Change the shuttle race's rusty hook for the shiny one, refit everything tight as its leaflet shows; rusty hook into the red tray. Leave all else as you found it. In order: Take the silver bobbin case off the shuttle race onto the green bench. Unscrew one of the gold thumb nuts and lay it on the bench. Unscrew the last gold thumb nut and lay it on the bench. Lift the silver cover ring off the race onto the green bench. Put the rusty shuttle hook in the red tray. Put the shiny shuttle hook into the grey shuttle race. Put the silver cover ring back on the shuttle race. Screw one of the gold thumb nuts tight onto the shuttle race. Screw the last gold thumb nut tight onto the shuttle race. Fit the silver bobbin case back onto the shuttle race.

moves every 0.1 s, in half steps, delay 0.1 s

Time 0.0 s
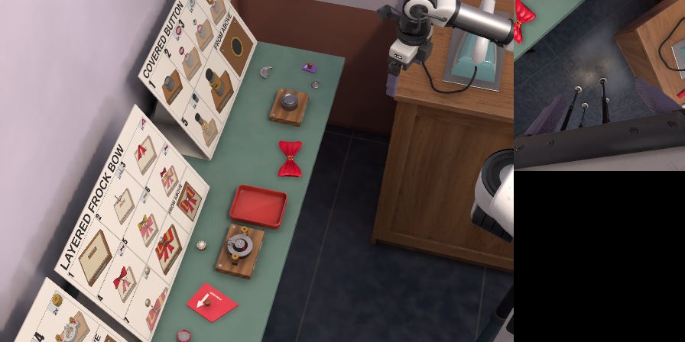C555 R578835555499600500559500581110e661808533

hold
B505499500
B516495500
B531491500
B545487500
B554484500
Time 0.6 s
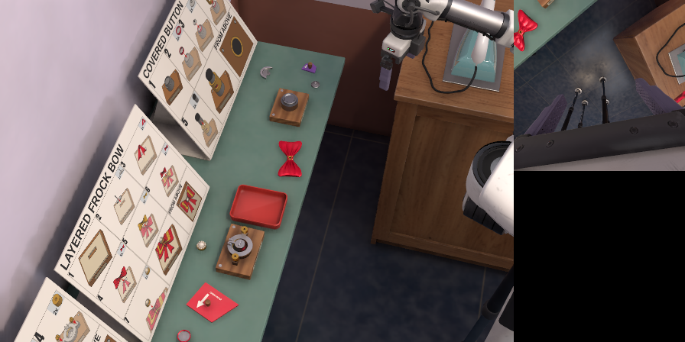C555 R573835562499600501559500581110e657808538

B556483500
B552485501
B543488501
B529491500
B513496500
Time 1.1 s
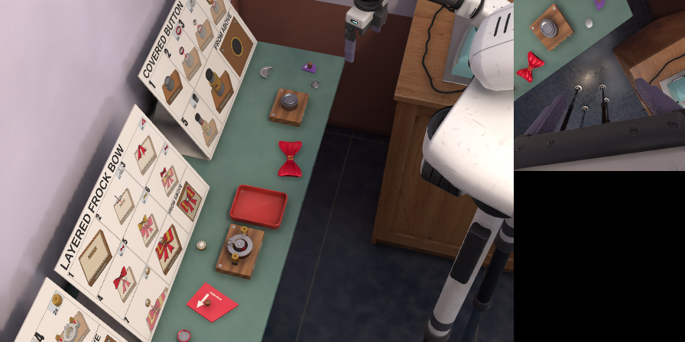C555 R556835583500600500559500581110e640808560

hold
hold
hold
hold
hold
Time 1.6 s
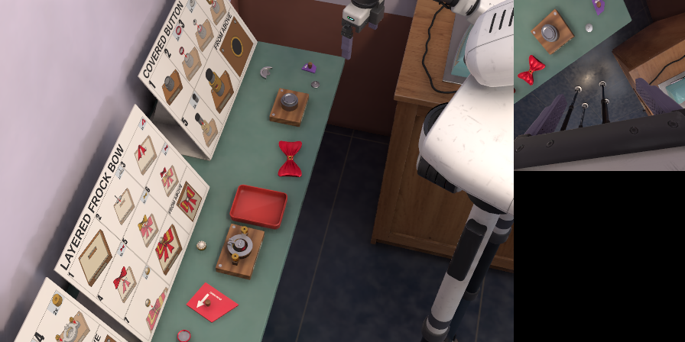C555 R555835584499600500559500581110e638808563

hold
R489504483500498500460e497480497
R477510465499496498460e497458493
R463514445500496497460e491438489
R451518429500494500460e480452498
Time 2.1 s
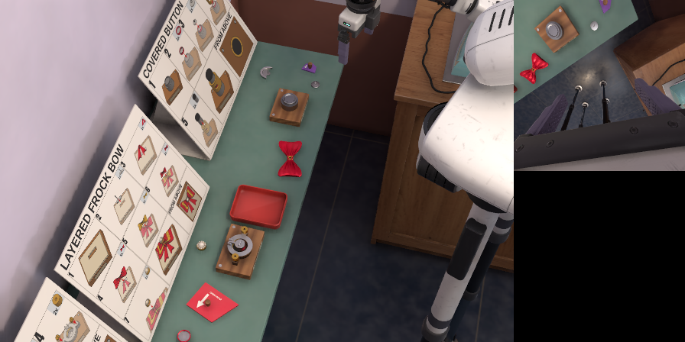C555 R552836580500600500557500582100e638804562

R440522412500492500460e462472513
R432524403498490501460e449486523
R430524397500490500467
R428522394500490500500
R428522394498490501500e408498533
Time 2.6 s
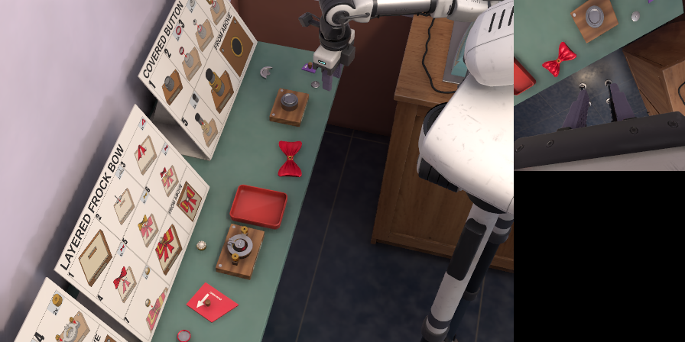C555 R536842556501600501551499586031e627795565

R426524395498490501500e397500531
R426524395498490501500
R428522394500492500500
R426522392500492500500
R426522395498490501500
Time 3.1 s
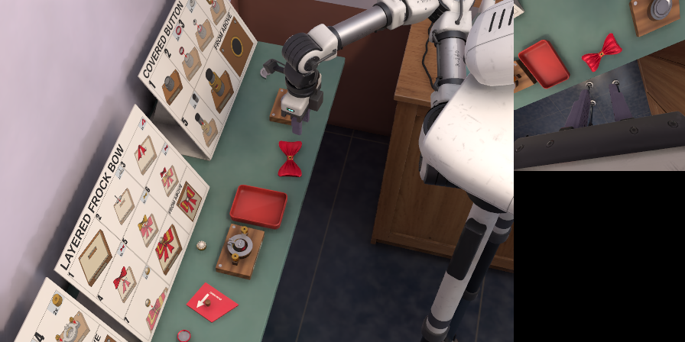C555 R517848528501600501544499590031e599792571

R426524395498490501500e358522493
R426524395500490503500e358528483
R425526394500490503500
R426526395498490501500
R427528397500490500500
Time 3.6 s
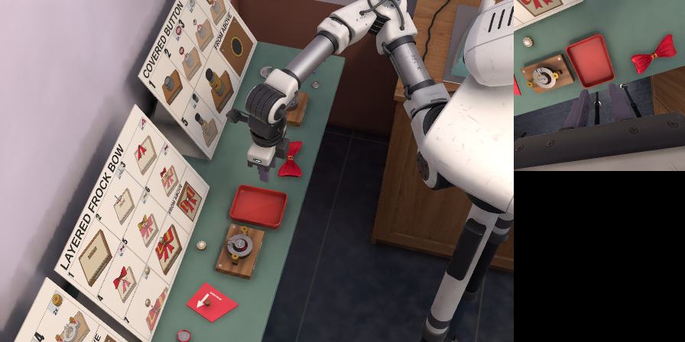C555 R498855500500600500535500594031e563794567

R430530403500490500500
R436532410500492503500
R446534423500492503500
R459534446498494501500
R472532466498496501500
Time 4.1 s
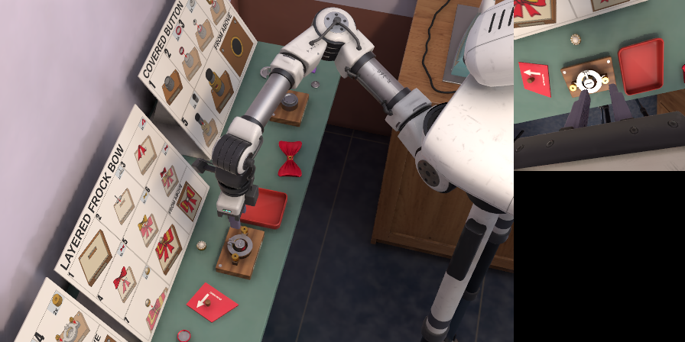C555 R482863476500600501528499596031e535797552

R486520486
hold
hold
R500500500
R502504499
R509518495
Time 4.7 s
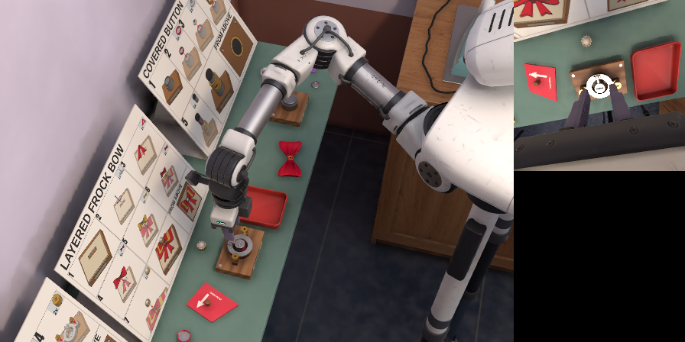C555 R480866473500600500527500596031e530800548

R518534493
R519544492
R515544493500502500500
R507534497
R502524499
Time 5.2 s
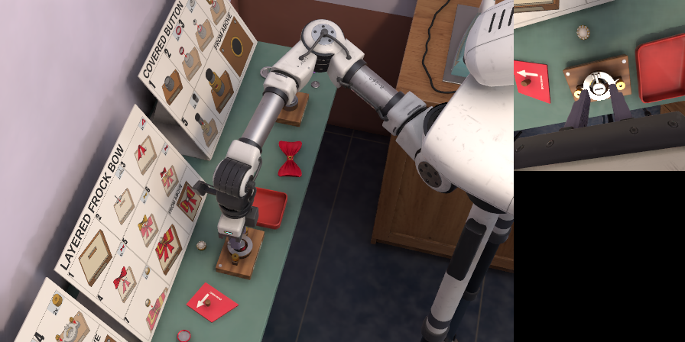C555 R483875472500600500527500596031e529803549

R500516500
R500510500
R500506500
hold
hold
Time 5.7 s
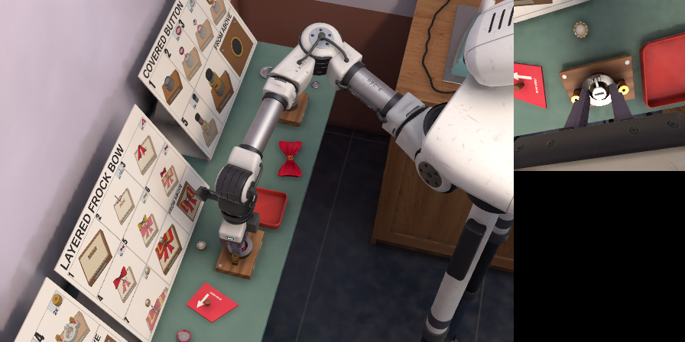C555 R484879472500600500528500596031e529805549

R500498500500500500469
hold
R500500500
hold
hold
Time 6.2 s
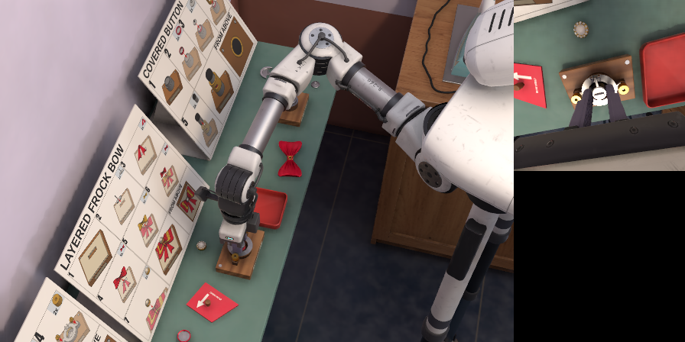C555 R484879472500600500528500596022e529805549

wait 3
R500494500
R500486500
R500474500
R504470499
R528474493
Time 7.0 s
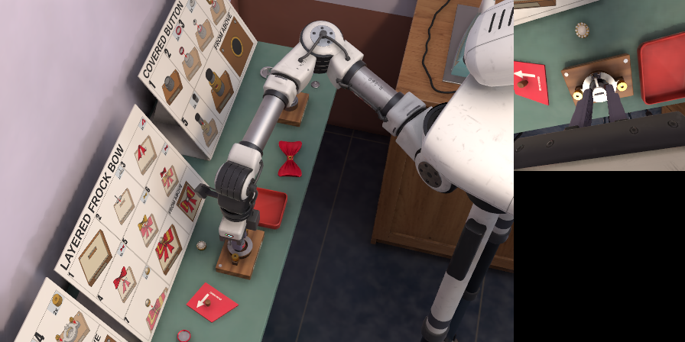C555 R484875472500600500528500596022e529804549

R554486485
R571508479
R572532478
R554552485
R531558491
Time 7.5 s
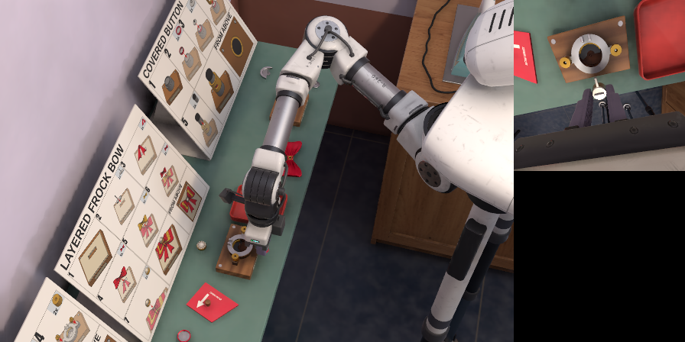C555 R498877467500600500528500596022e531801550

R513546497
R504526499
R500512500
R500508500500500500514
R500504500500500500509
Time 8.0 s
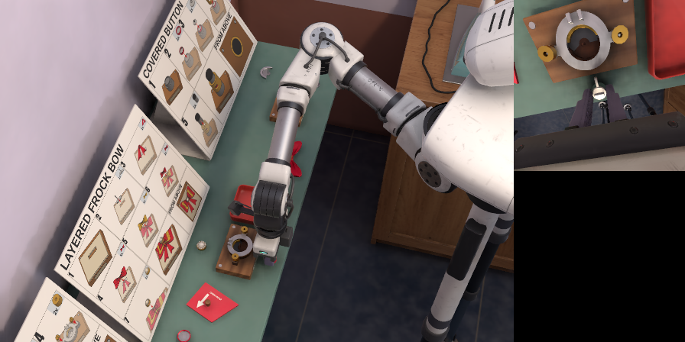C555 R501885467500600500527500596022e530806550

R500502500
hold
hold
hold
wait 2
R500486500
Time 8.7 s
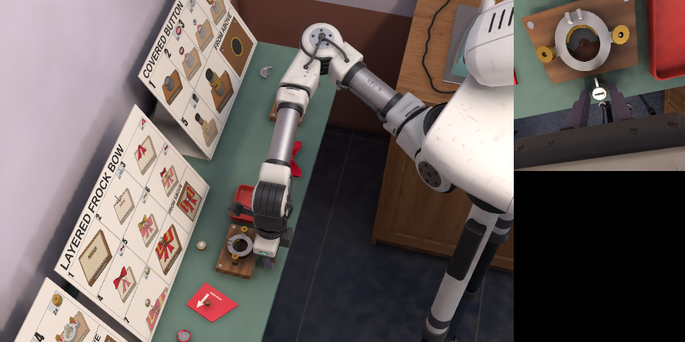C555 R501886467500600500527500596031e530806550

R497470503500508500493
R487452513500550500500
R473444527500596500500
R453452543500620500500
R440468553502624499500
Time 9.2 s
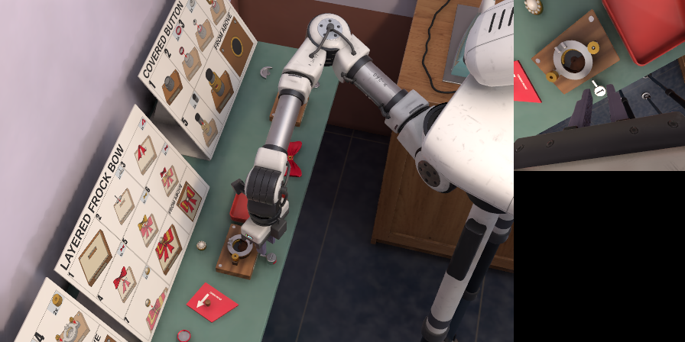C555 R497876470500600500567500574024e533801551

R443488551502624499500
R457500539501616502500
R478504523501574502500
R492502509501528502500
hold
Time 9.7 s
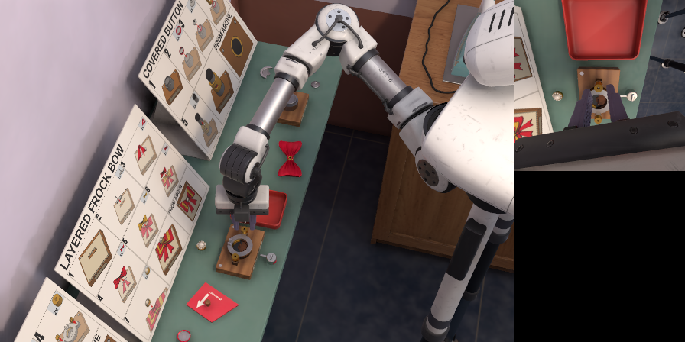C555 R486874480500600500600500495024e537795553

R500500500500500500500
hold
R500502500
R500516497
R500528497
R500526500
R500516500
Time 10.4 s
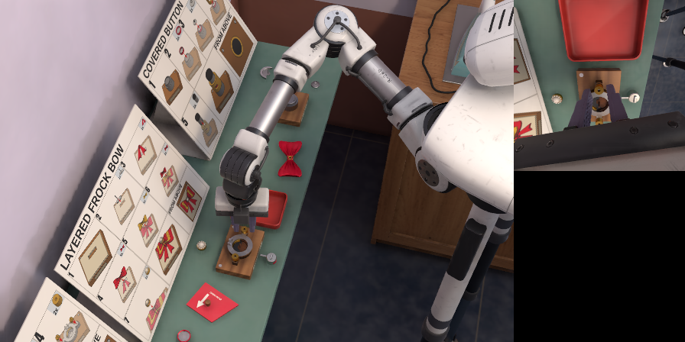C555 R486876480500600500600500495024e536796553

R500508500
hold
hold
R500498500500500500476
hold
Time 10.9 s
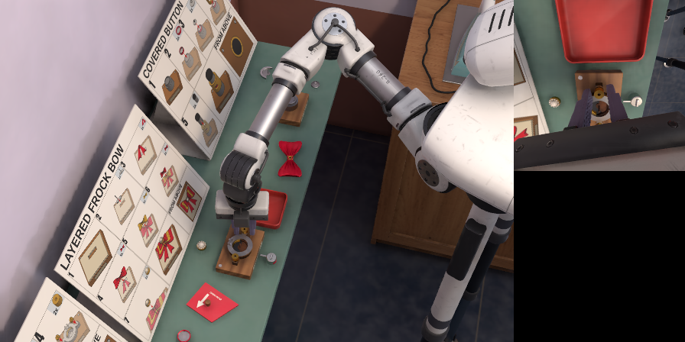C555 R486879480500600500600500495024e536797553

R500500500
hold
hold
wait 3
R500500500500454500500
R500500500500408500500
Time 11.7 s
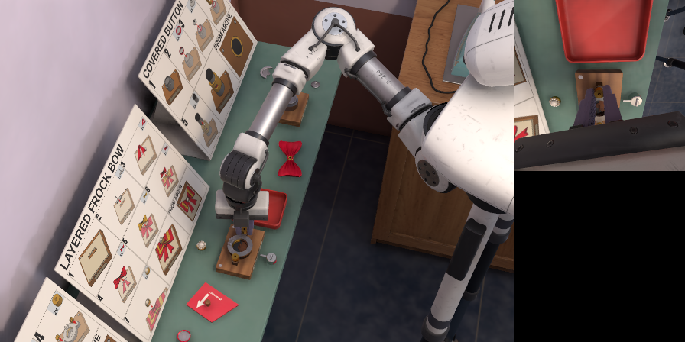C555 R486879480500600500600500495014e536797553

R500500500500386500500
R500500500499386498500
R500500500499384498500
R498500501499384498500
R497500500499384498500
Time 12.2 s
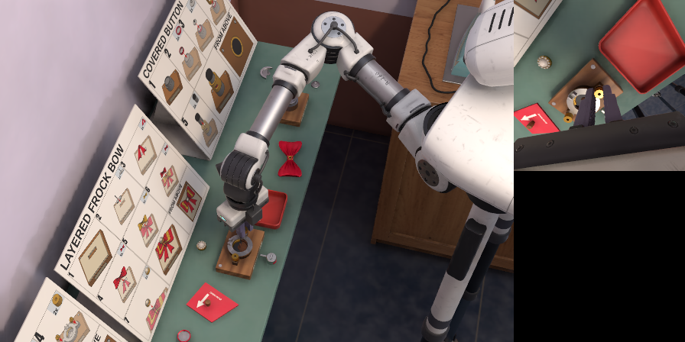C555 R486879480500600500564500577014e535802554

R497500500499386498500
R499500498498386501500
R499500498498384501500
R499500498497384500500
R499500498499392498514
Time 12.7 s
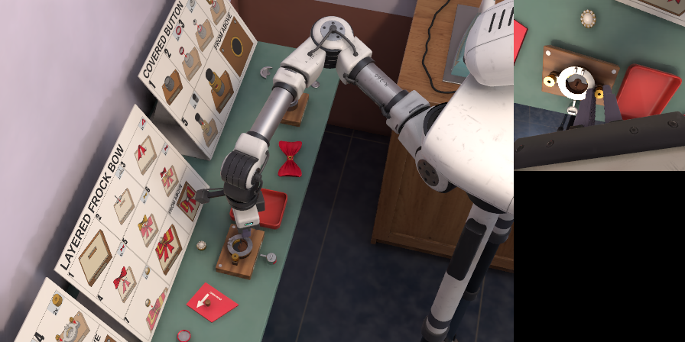C555 R486879481500600500466500594014e535807555

R497500497500430500507
hold
hold
hold
hold
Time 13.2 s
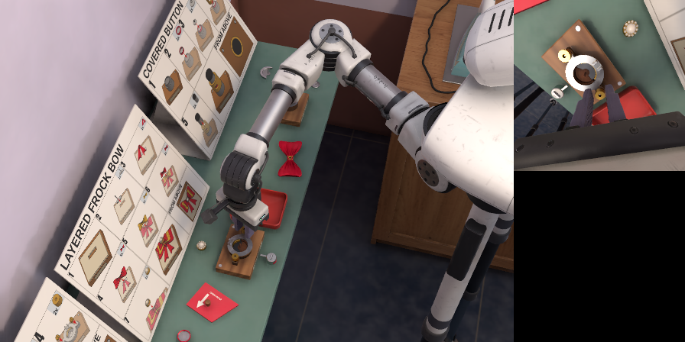C555 R486879480500600501424500565021e535809555

R501502502499508498500
R501502502500548500500
R500500500500592500500
R500498500501616502500
R500500500501622502500
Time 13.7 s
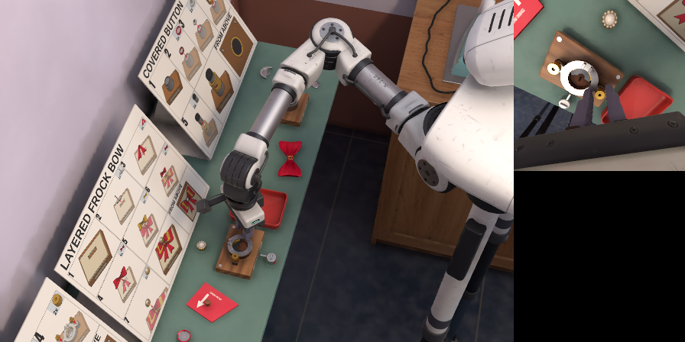C555 R486879480500600500459500591021e535808555

R500500500500622500500
R500500500500622500500e501476494
R500500500500622500500
R502500499501622502500
R500500500501622502500
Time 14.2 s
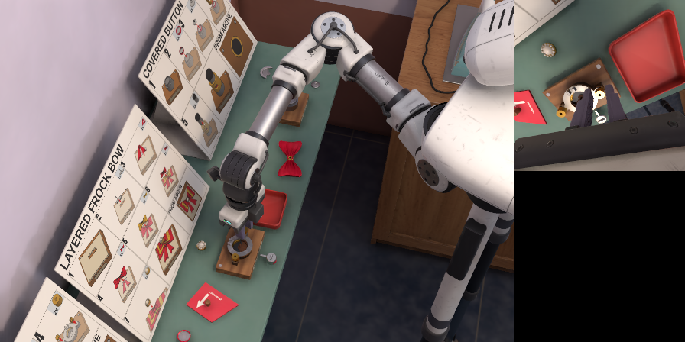C555 R486879480500600500562500578021e535802554

R500500500500622500500
R500500500500622500500
R500500500500622500500
R500500500501622502500
R500500500501622502500e501484494
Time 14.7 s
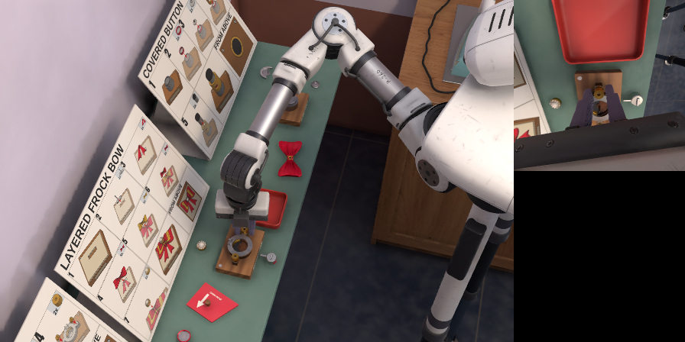C555 R486879480500600500598500481021e536797553

R500500500500622500500e500508503
R500500500500622500500
R498500501502622499500
R500500500503622500500e499498498
R500498500501622502500e501512504
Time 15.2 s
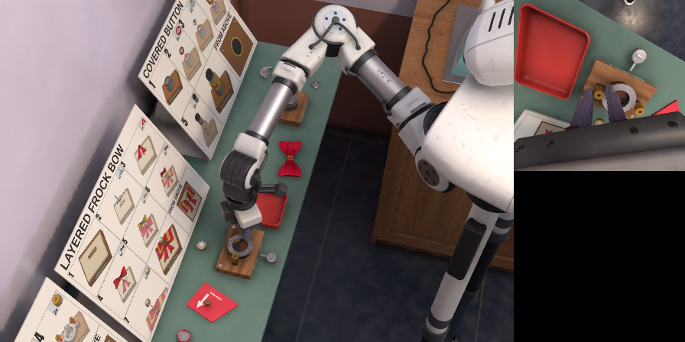C555 R486879480500600500528500404021e536794552

R500500500501622502500
R500500500500622500500e500492497
R500500500500622500500e498514504
R500500500500622500500
R500502500503622500500
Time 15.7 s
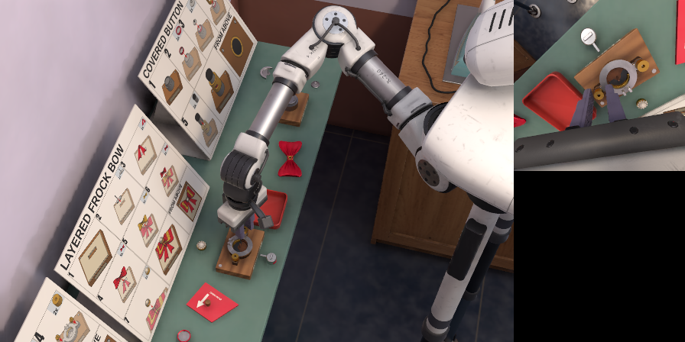C555 R486879480500600500435500424021e536796552

R500500500503622500500
R500498500500614500479e502482493
R500500500500574500500
R500500500500530500500
hold
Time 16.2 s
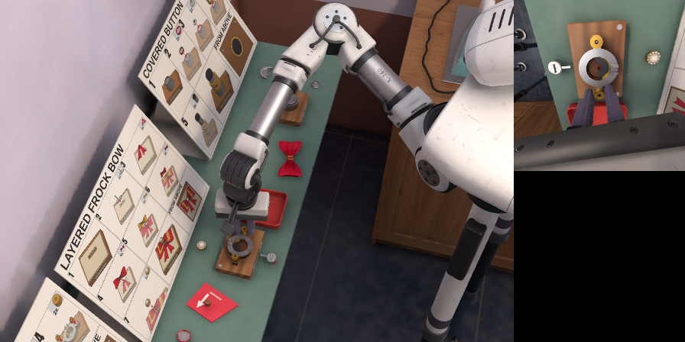C555 R486879480500600500401500511014e536792551

hold
hold
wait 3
R500500500500452500500
R500500500500402500500
R500500500499380498500
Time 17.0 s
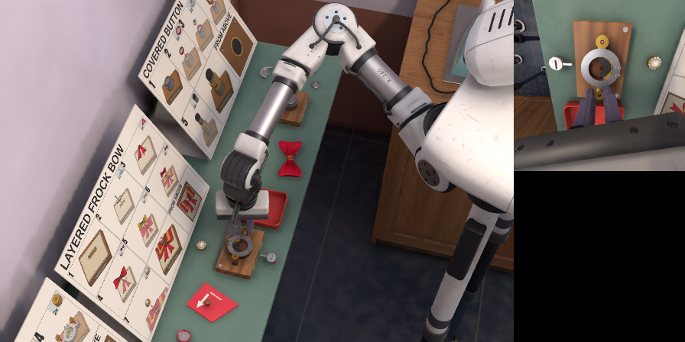C555 R486879480500600500401500490014e536792551

R500500500499380498500
R500500500499378498500
R500500500497378500500
R499500498497378500500
R499500498498378501500
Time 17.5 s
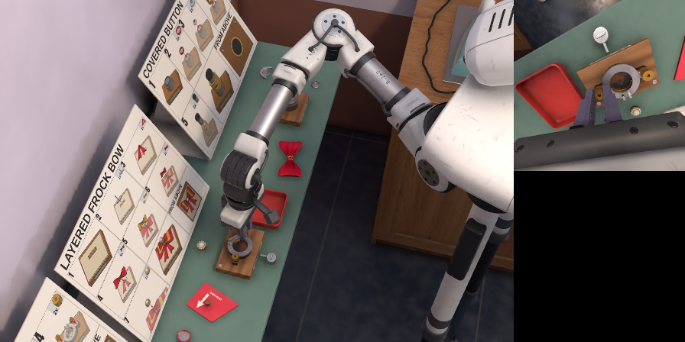C555 R486879480500600500463500407014e536799553

R499500498498378501500
R499500498499378498500
R499500498499378498500
R499500498497378500500
R499500498497378500500
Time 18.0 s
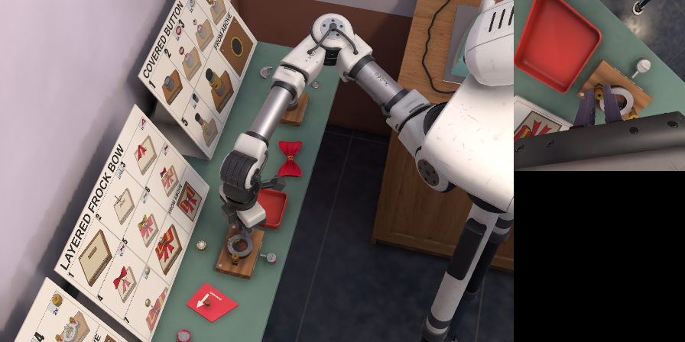C555 R486879481500600501565500424014e535804554

R499500498497376500500
R499500498497376500500
R500500497497378500500
R500500497499378498500
R500500497499378498500
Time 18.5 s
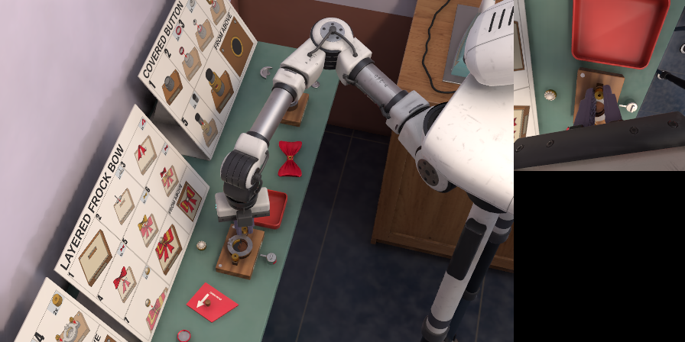C555 R486879481500600500597500524014e535808556

R500500497499378498500
R500500497499378498500
R500500497499378498500
R500500497499378498500
R500500497499378498500
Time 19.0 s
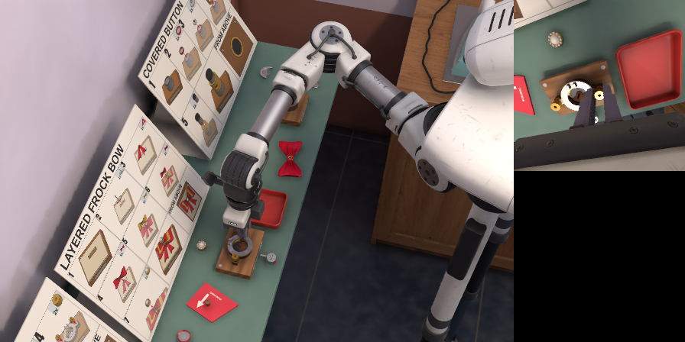C555 R486879480500600500524500597014e535811556

R502500499499378498500
R502500499499378498500
R502500499499386498514
R502500499499426498507
R500500500499470498500
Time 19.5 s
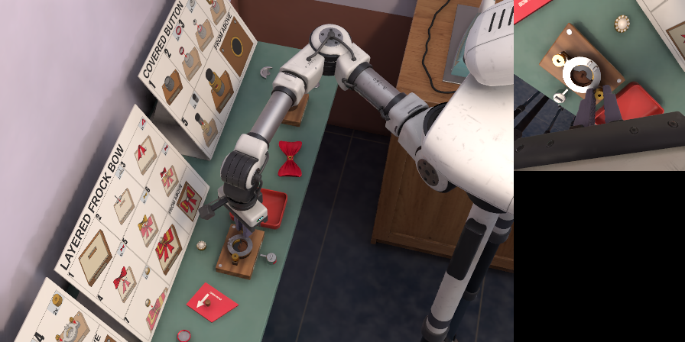C555 R486879480500600500428500570014e535813556

hold
R500500500
hold
hold
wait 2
R500500500501548502500e499502498
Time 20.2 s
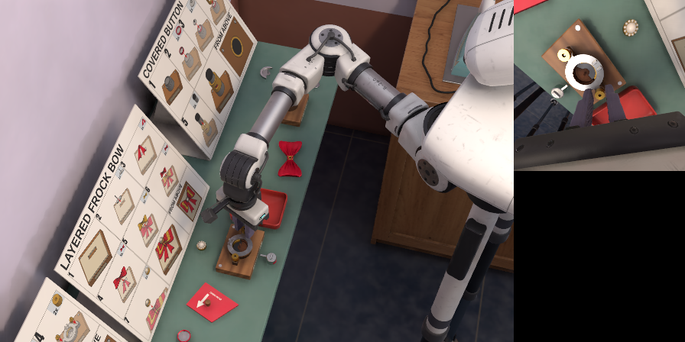C555 R486879480500600500424500565021e535814556

R500500500501596502500
R500500500500620500500
R498500501500622500500
R498500501500622500500
R500500500501622502500
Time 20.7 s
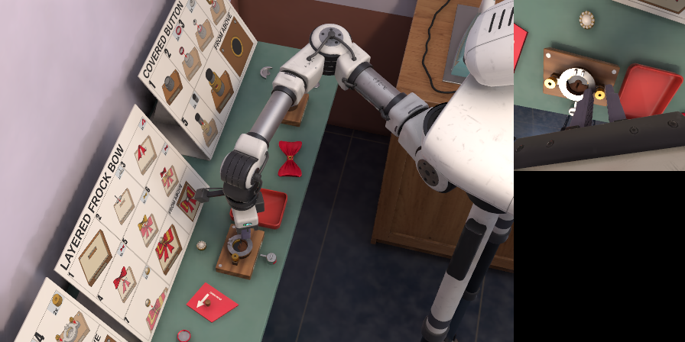C555 R486879480500600500491500600021e535813556

R500500500500622500500
R502500499500622500500e500496500
R500498500500622500500
R500500500501622502500
R500500500501622502500
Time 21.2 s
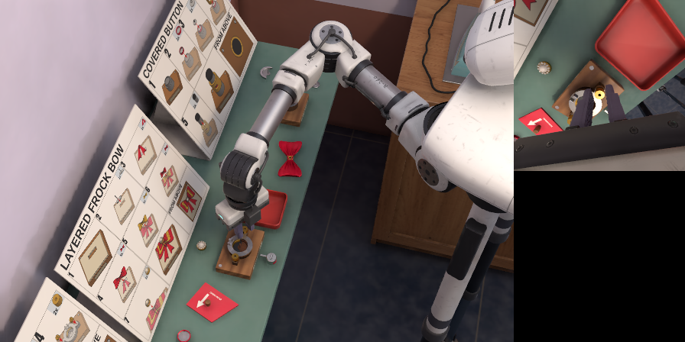C555 R486879480500600500584500554021e535810556

R500500500500622500500
R500500500500622500500
R500500500500622500500
R500500500501622502500
R500500500500622500500
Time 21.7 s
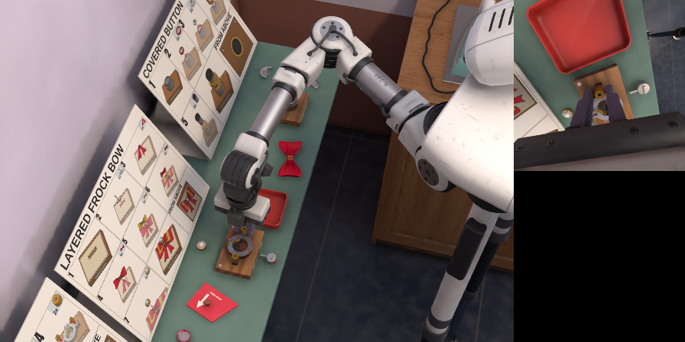C555 R486879480500600500587500450021e535806555

R500500500500622500500
R500500500502622499500
R500500500503622500500
R500500500501622502500
R502500499501622502500
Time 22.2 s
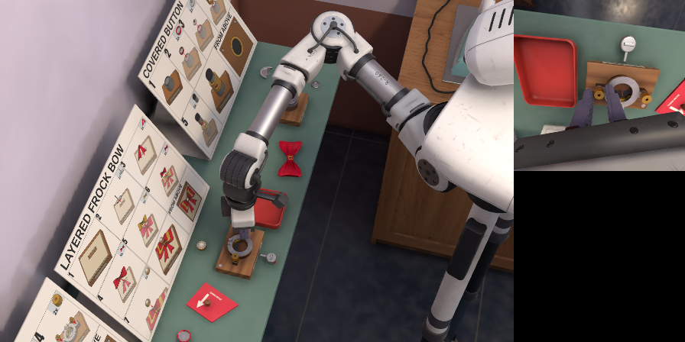C555 R486879480500600500495500400021e535801554

R500500500500622500500e502484496
R500498500500622500500
R500500500500622500500
R500500500501622502500
R500500500502614499479
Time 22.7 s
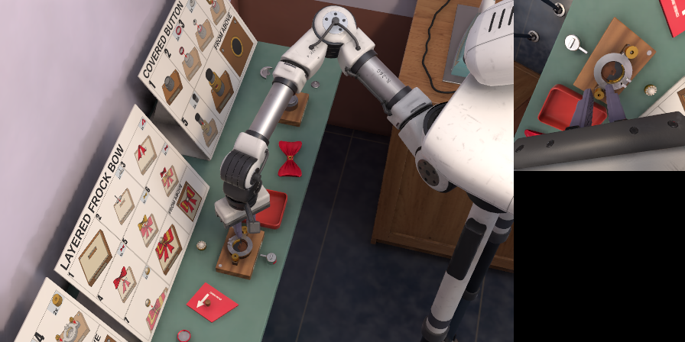C555 R486879480500600500409500458021e536795552

R500500500500574500500
R500500500500530500500
hold
hold
hold
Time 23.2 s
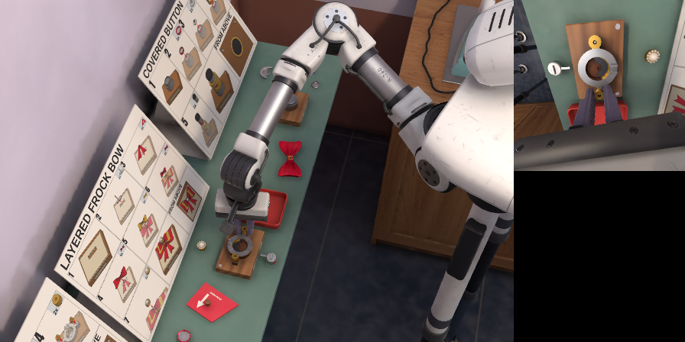C555 R486879480500600500401500512014e536792550

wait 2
R500500500500452500500
R500498500500402500500
R500498500499380498500
R500498500499378498500
R500498500499378498500e499532511
